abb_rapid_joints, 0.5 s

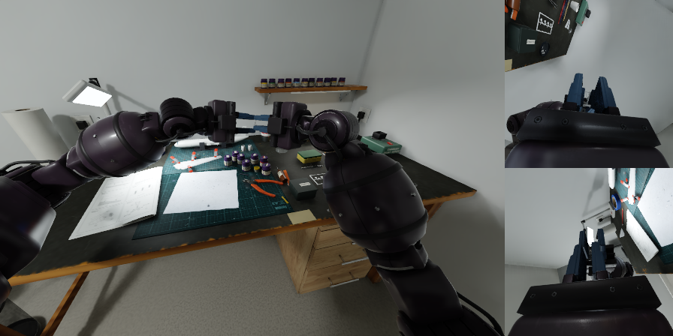R joints 101 9 -25 94 -126 53 91, 730 251 262, 21 97 -13, -24 -8 -97, 13. L joints 44 78 18 128 -121 36 129, 736 295 251, 85 -50 -19, 28 11 95, 22. Torso joints 32. Camera 367 48 387, 72 46 -52, 54 -84 0
T_ROB_R: MoveAbsJ [100.6,9.2,-25.0,94.2,-125.7,53.4,91.2], vmax, fine, tool0;
T_ROB_R: g_MoveTo 12.8;
T_ROB_L: MoveAbsJ [44.2,78.5,18.3,128.2,-120.7,36.4,128.6], vmax, fine, tool0;
T_ROB_L: g_MoveTo 22.4;
Set_torso [32.3];

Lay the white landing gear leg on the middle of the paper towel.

T_ROB_R: g_MoveTo 10.0;
T_ROB_L: MoveAbsJ [44.0,78.5,18.5,128.1,-120.5,36.3,128.3], vmax, fine, tool0;
T_ROB_L: g_MoveTo 14.4;
